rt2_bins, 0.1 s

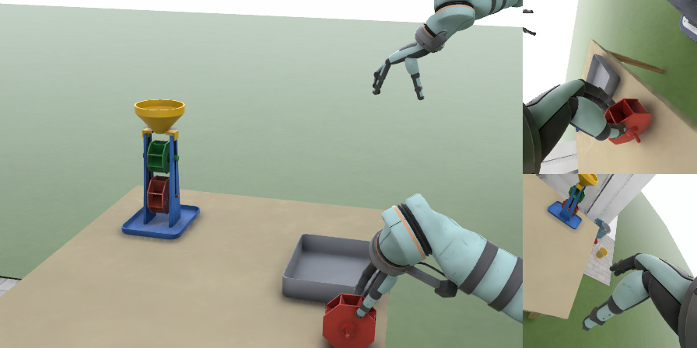R 528 -85 1093, 0 0 -100, 100 0 0, 81, tips 13 -10 103, 18 89 104, 3 90 105. L 367 431 874, 38 14 -91, -35 94 0, 31, tips 13 -17 104, 18 -60 105, 3 -60 105. Base. Camera 39 1265 1366, 50 -81 -31, -85 -53 3

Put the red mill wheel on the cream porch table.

0 128 128 128 128 128 128 0 128 128 128 128 128 128 128 128 128 128 128 131 128 128 128 205 128 128 128 128 129 128 128 129 128 128 128 128
